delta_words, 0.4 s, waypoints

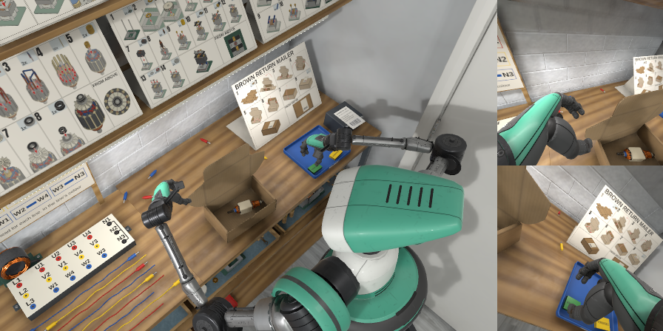R 258 1294 1044, -2 100 0, -61 -1 79, 48, tips 15 16 125, 24 79 125, 7 78 125, -10 40 66, -22 39 59. L -197 1174 790, 50 76 40, 62 0 -78, 46, tips 15 -16 124, 24 -77 126, 7 -77 125, -10 -40 67, -21 -40 59. Base. Camera 1410, 1 79 61, 100 -1 0

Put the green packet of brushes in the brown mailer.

R right 32 down 9 away 29 ccw 3 open 1t500500500i500500500m500500500r500500500l500500500 L right 0 open 1t500501500i500500500m501500500r500500500l500500500 B500500500
